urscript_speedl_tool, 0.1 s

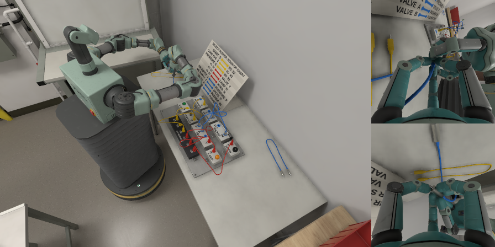R -61 961 1130, -1 92 38, -77 -25 58, 12, tips 0 -14 130, 15 7 131, -10 6 130. L -78 947 1142, 55 30 -78, 29 -94 -16, 9, tips 0 13 145, 11 -6 145, -10 -6 144. Base. Camera 1044, 0 82 57, 100 0 0

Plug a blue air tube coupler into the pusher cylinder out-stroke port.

speedl(in_tool([0.000, 0.000, 0.000, 0.00, 0.00, 0.00]), a=5) # right
rq_move(255) # right
set_thumb([0.000, 0.000, 0.000]) # right
set_index([0.000, 0.000, 0.000]) # right
set_middle([0.000, 0.000, 0.000]) # right
speedl(in_tool([0.000, 0.000, 0.000, 0.00, 0.00, 0.00]), a=5) # left
rq_move(226) # left
set_thumb([0.000, 0.000, 0.000]) # left
set_index([0.000, 0.000, 0.000]) # left
set_middle([0.000, 0.000, 0.000]) # left
set_base([0.000, 0.000, 0.00])
